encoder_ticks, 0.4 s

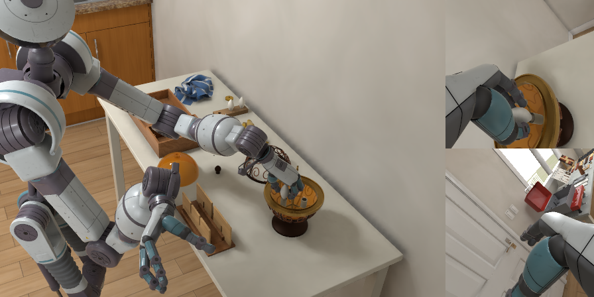R joints 30 -1 22 133 -63 -81 101, 490 -588 479, 69 -68 -25, -70 -72 0, 119, tips 21 -14 152, 30 130 154, 6 130 155. L joints 55 14 -47 88 13 -83 16, 795 11 185, 13 32 -94, -93 38 0, 27, tips 21 -34 153, 34 -83 155, 9 -80 155. Torso joints 561. Base. Camera 558 -1369 1379, 1 80 -59, 100 1 2
2388,2038,2298,3566,1326,1122,3199,119,21,-14,152,30,130,154,6,130,155,2678,2211,1508,3054,2192,1106,2230,27,21,-34,153,34,-83,155,9,-80,155,561,0,0,2048

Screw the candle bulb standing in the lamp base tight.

2388,2038,2297,3566,1326,1122,3199,119,21,-14,152,30,130,154,6,130,155,2675,2232,1504,3067,2234,1150,2160,8,23,-50,149,33,-74,153,8,-74,152,561,0,0,2048
